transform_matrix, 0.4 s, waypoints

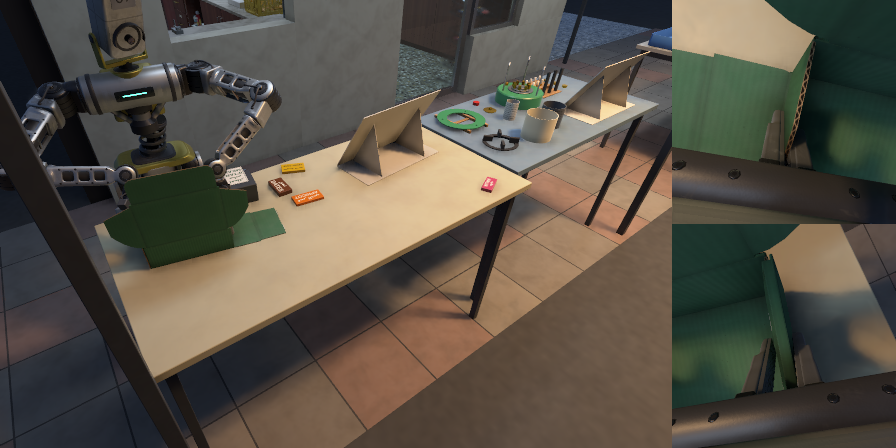R 446 -98 50, 45 -2 -89, -9 -100 -2, 20. L 485 145 25, 38 -4 -92, -10 -100 0, 2. Base. Camera 1569 -20 881, -70 36 -62, 46 89 -1
right matrix: 0.888 -0.086 0.451 0.446 -0.085 -0.996 -0.022 -0.098 0.451 -0.019 -0.892 0.050; gripper: 0.020
left matrix: 0.921 -0.096 0.378 0.485 -0.089 -0.995 -0.038 0.145 0.380 0.001 -0.925 0.025; gripper: 0.002
base: 0.000 0.000 0.000

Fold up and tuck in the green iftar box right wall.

right matrix: 0.889 -0.093 0.449 0.451 -0.086 -0.996 -0.035 -0.105 0.451 -0.008 -0.893 0.041; gripper: 0.010
left matrix: 0.915 -0.095 0.392 0.486 -0.085 -0.995 -0.043 0.145 0.395 0.006 -0.919 0.021; gripper: 0.000
